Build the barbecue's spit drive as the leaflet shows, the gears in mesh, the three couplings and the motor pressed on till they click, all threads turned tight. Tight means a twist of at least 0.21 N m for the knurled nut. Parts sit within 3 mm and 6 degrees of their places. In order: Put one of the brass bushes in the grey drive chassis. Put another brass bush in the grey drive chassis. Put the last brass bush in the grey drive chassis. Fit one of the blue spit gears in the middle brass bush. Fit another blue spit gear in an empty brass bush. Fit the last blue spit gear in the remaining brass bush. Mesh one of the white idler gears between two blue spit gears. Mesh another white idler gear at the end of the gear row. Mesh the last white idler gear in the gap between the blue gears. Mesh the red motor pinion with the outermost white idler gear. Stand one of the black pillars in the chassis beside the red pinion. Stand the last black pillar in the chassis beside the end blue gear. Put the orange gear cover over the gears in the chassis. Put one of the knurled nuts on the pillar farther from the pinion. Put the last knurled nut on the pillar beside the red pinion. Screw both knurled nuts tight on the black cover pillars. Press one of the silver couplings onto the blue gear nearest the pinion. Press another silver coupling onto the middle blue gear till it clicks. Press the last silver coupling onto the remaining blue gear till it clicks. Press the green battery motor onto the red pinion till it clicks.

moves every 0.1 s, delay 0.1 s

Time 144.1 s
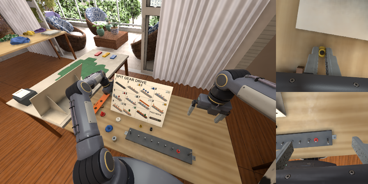C545 R581610320500600500594500465110e587535244 L450670410536593490472501404012e430587342

L490481478
L484481466
L481483457
L480485451
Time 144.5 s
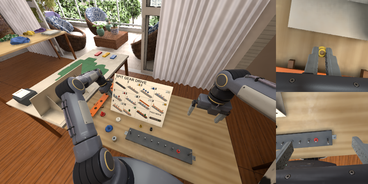C544 R581610320500600500594500465110e587535244 L445662400536593490472501404012e423574332

L479487447
L481489446
L482490446
L485491446
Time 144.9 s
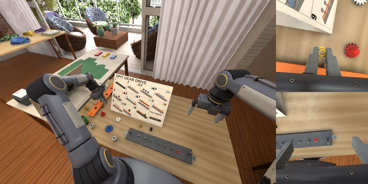C544 R581610320500600500594500465110e587535244 L437658379536593491472501404012e418560316

L486491444
L489492443
L493492444
L498493442
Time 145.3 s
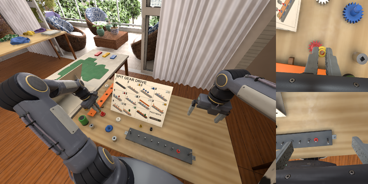C544 R581610320500600500594500465110e587535244 L431655356536593490472501404012e420548300

L503493443
L510494444
L517495446
L526496451
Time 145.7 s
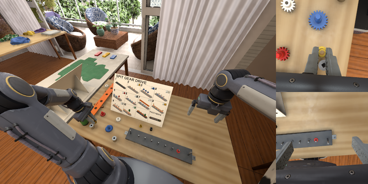C544 R581610321500600500594500465110e587535244 L434652333536593490472501404012e429539287

L535496455
L543497462
L548499469
L551500477
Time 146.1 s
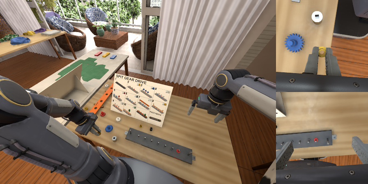C544 R581610321500600500594500465110e587535244 L449651316536593490472501404012e440533276

L553500483
L556500488
L556501493
L556503497
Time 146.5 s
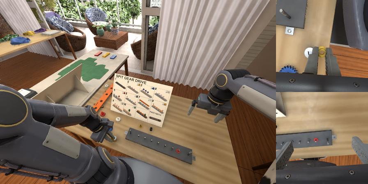C544 R581610321500600500594500465110e586535245 L471652309535593490472500404012e441533273

L557503500500500499500
L554503502
L551503504
L551504505
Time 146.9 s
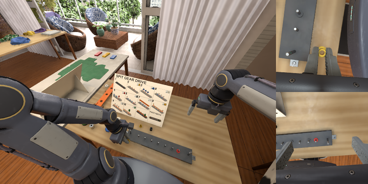C544 R581610321500600500594500465110e587535244 L494654309535593489472500404012e433538291

L553505506
L553507506
L547508506
L537509506
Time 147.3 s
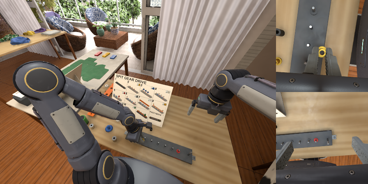C544 R581611321500600500594500465110e586535244 L515656311536593489472500404012e445544312

L526510505
L514508502
hold
hold
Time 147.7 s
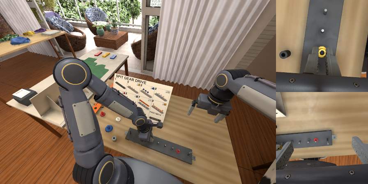C544 R581611320500600500594500465110e586535244 L524660313536593489472500404012e453545318

L499499500
hold
L500501500
L499504501
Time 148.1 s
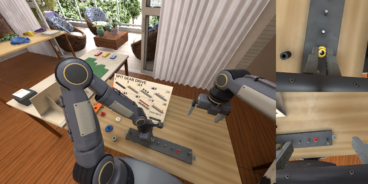C544 R581610320500600500594500465110e586535244 L524660313536593490472500404012e453546318

L498506501
L499505501
L499504500
L499504499
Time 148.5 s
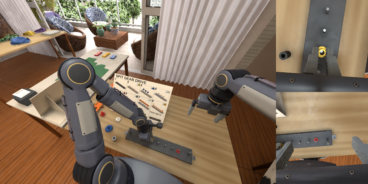C544 R581610320500600500594500465110e586535244 L524662314536593490472500404012e454547320

L499503499
L500502499
hold
hold
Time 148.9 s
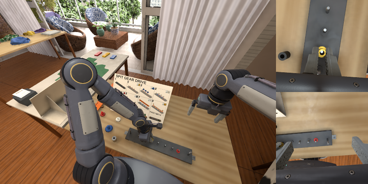C544 R581611320500600500594500465110e586535244 L524664314536593490472500404012e456547321

hold
hold
hold
L499500500
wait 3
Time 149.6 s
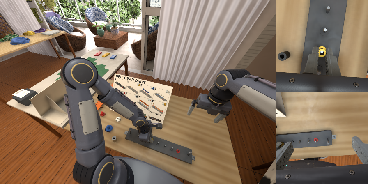C544 R581611320500600500594500465110e586535244 L524664314536593489472500404012e455547321

L498503499
L498507499
L498509499
L499508500
L499507500
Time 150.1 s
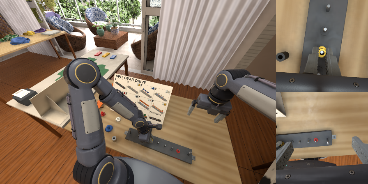C544 R581611320500600500594500465110e586535244 L524667314537592489472500404012e458548322

L499504500
L498502499
hold
hold
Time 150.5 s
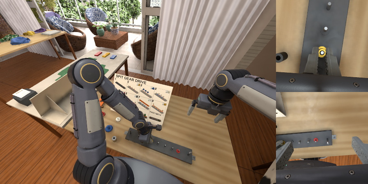C544 R581611320500600500594500465110e586535244 L524668314537592490472500404012e459548323

L498501499500500500510
hold
hold
hold
hold
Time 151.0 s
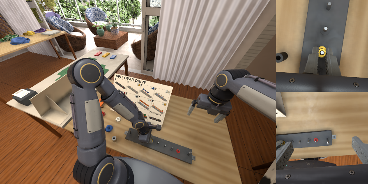C544 R581611320500600500594500465110e586535244 L524668314537592490472500404022e459548323

hold
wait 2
L500491500
L500483500
L500474499
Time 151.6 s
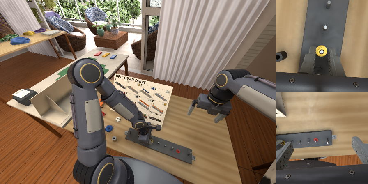C544 R581611320500600500594500465110e586535244 L524666314537592490472500404022e456547321

L500468499
L500465499
L500467499
L500474499
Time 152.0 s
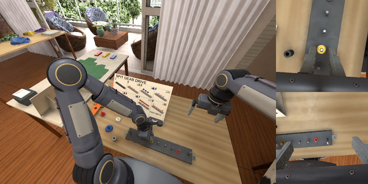C544 R581610320500600500594500465110e586535244 L524653314537593490472501404022e446543313

L500482499
L500490499
hold
hold
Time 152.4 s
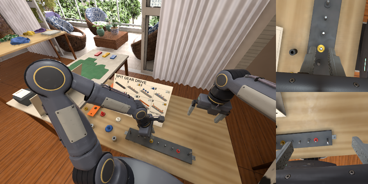C544 R581610321500600500594500465110e586535244 L524647314537593490472500404022e444542309

hold
R500498499 L500498499
R500492499e500493500 L499492499e500493501
R499484499e500484501 L499485499e500485501
R499477499e500479500 L500478500e500479501
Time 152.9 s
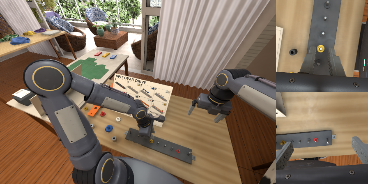C544 R581610320500600500594500465110e586534244 L524646314537592490472500404022e443541309

R500473499e500478500 L500473499e498477497
R500472499e500478500 L500472499e498477496
R499476499e500478500 L499476499e499478499
R499479499e500478501 L499479500e501479502
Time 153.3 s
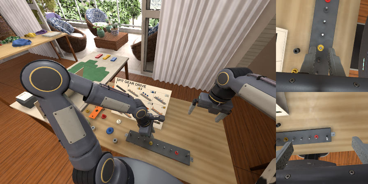C544 R581608321500600500594500465110e586534244 L524645314537592490472500404022e443540308

R500479499e500478501 L500479500e501478502
R500477499e500478500 L500477499e501478500
R500477499e500478500 L500477499e500478500
R499479499e500479501 L499478499e500479501
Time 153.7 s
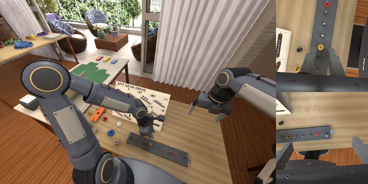C544 R581609321500600500594500465110e586534244 L524645314537592490472500404022e443540308

R499482499e500478501 L500482499e502480504
R499490499e500484502 L500490499e504485506
R500496499 Le503493504
hold
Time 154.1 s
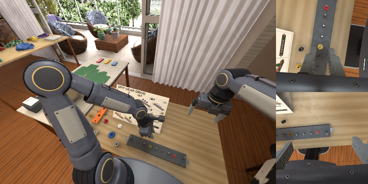C544 R580611321500600500594500465110e586535244 L524647314537592490472500404022e444542310

hold
hold
hold
L499499499 B503502500
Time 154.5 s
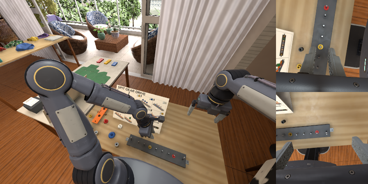C544 R581611321500600500594500465110e586535244 L524647314537592490472500404022e444542309

B512507500
B525514500
B537521500
B546527500
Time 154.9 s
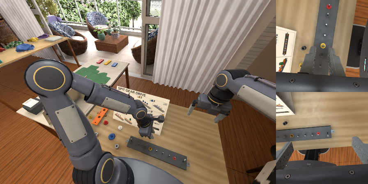C544 R581610321500600500594500465110e586535248 L524647314537593490472501404022e443542313

L499500502500500500500 B551530500
B553531500
B551530500
B544525500
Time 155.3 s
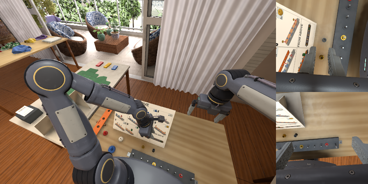C544 R581611321500600500594500465110e586535247 L524647314536593490472501404022e443542312

B534520500
B523513500
hold
hold
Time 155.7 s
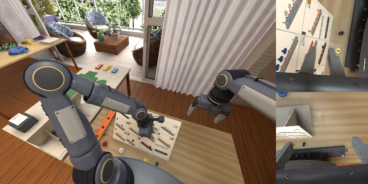C545 R581611320500600500594500465110e587535243 L524647313537592490472500404022e444542308

hold
hold
hold
hold
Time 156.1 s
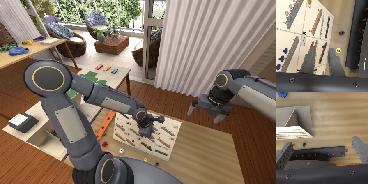C544 R581611321500600500594500465110e586535244 L524647314536593490472501404022e444542309

hold
L500498499500500500512
L500491500500498501500
L499481502501496502500
